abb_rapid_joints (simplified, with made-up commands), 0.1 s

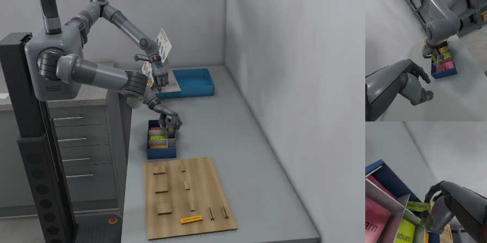R joints 75 23 -109 100 36 -100 113, 506 -36 64, 5 -47 -88, 97 -20 17, 7, tips 17 29 107, 25 61 108, 6 44 63, -13 42 57. L joints 86 96 -106 126 126 -27 -51, 464 232 171, 4 -8 -100, -38 92 -9, 10, tips 17 -28 124, 25 -65 125, 6 -44 75, -13 -40 67. Torso joints 769. Base. Camera 454 -1511 909, 6 88 -47, 100 -9 -3
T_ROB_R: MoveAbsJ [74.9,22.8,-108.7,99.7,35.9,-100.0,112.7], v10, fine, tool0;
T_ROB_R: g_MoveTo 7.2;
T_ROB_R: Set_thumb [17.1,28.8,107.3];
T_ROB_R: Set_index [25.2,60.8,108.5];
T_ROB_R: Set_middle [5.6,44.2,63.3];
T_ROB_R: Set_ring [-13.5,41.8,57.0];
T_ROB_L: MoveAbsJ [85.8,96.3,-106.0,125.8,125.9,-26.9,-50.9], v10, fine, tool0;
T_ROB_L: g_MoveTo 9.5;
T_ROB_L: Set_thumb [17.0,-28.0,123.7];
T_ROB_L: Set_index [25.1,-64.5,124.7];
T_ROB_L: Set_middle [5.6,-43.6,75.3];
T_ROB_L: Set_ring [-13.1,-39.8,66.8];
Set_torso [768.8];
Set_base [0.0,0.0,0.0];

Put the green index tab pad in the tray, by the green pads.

T_ROB_R: MoveAbsJ [74.5,21.9,-109.1,98.5,35.8,-99.5,112.9], v50, fine, tool0;
T_ROB_R: g_MoveTo 0.0;
T_ROB_R: Set_thumb [17.8,33.4,105.5];
T_ROB_R: Set_index [24.2,54.9,105.8];
T_ROB_R: Set_middle [5.6,44.2,63.7];
T_ROB_R: Set_ring [-13.2,41.0,57.4];
T_ROB_L: MoveAbsJ [85.7,96.2,-106.0,125.7,126.0,-26.9,-51.0], v10, fine, tool0;
T_ROB_L: g_MoveTo 9.9;
T_ROB_L: Set_thumb [17.1,-28.2,123.7];
T_ROB_L: Set_index [25.3,-64.1,124.9];
T_ROB_L: Set_middle [5.6,-44.0,75.8];
T_ROB_L: Set_ring [-13.3,-40.6,66.6];
